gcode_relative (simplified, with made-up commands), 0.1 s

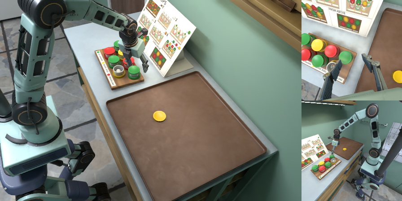R 505 164 119, 24 17 -95, 58 -82 0, 77. Base. Camera 135 -652 918, 31 57 -76, 89 -45 4

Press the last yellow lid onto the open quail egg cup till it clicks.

G91 G1 X0.1 Y-23.4 Z-1.3 A0.0 B-0.1 C-2.7 S77.0
